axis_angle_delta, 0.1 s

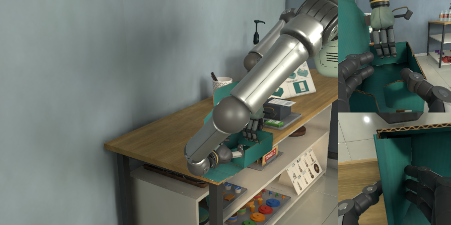R 424 -86 798, 0 1 -100, 4 100 1, 28, tips 0 -23 144, 23 23 146, 0 23 146, -23 23 146. L 400 112 834, -2 -100 -4, -98 3 -20, 40, tips 0 17 143, 23 -40 146, 0 -40 146, -23 -68 146. Base. Camera -365 1400 1473, 61 -73 -32, -77 -63 -4

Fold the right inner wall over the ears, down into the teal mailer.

right position: 0.0 -0.1 -0.1; rotation: -0.91 0.37 -0.21 0.2; gripper: 2.3; thumb: 0.0 0.2 0.0; index: 0.0 -0.3 0.0; middle: 0.0 -0.3 0.0; ring: 0.0 -0.3 0.0
left position: 0.0 0.1 -0.5; rotation: 0.23 0.97 0.04 1.4; gripper: 4.2; thumb: 0.0 0.2 0.0; index: 0.0 0.0 0.0; middle: 0.0 0.0 0.0; ring: 0.0 -0.1 0.0
base: 0.0 0.0 0.0
